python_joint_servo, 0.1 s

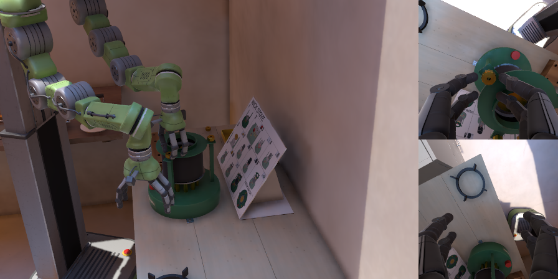R joints 31 24 60 20 133 130 -81, 551 -481 248, 0 0 -100, -100 -5 0, 119, tips 19 -67 146, 18 68 147, -18 67 147, -18 -68 147. L joints -41 55 0 53 127 139 123, 537 -197 249, 0 0 -100, -71 70 0, 34, tips 18 25 147, 18 -25 146, -18 -25 147, -18 22 146. Torso joints 813. Base. Camera 1012 -1473 1034, -23 84 -48, 97 25 -2
right.servo_j([0.543, 0.420, 1.049, 0.346, 2.318, 2.275, -1.416])
right.gripper.move(0.119)
right.move_thumb(0.019, -0.067, 0.146)
right.move_index(0.018, 0.068, 0.147)
right.move_middle(-0.018, 0.067, 0.147)
right.move_ring(-0.018, -0.068, 0.147)
left.servo_j([-0.713, 0.968, 0.004, 0.927, 2.210, 2.430, 2.144])
left.gripper.move(0.034)
left.move_thumb(0.018, 0.025, 0.147)
left.move_index(0.018, -0.025, 0.146)
left.move_middle(-0.018, -0.025, 0.147)
left.move_ring(-0.018, 0.022, 0.146)
torso.move(0.813)
base.move(0.000, 0.000, 0.000)

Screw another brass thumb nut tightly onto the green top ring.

right.move_ring(-0.018, -0.067, 0.147)
left.servo_j([-0.716, 0.932, -0.004, 0.996, 2.170, 2.483, 2.608])
left.gripper.move(0.027)
left.move_thumb(0.019, 0.019, 0.147)
left.move_index(0.018, -0.020, 0.146)
left.move_middle(-0.018, -0.019, 0.147)
left.move_ring(-0.018, 0.019, 0.146)
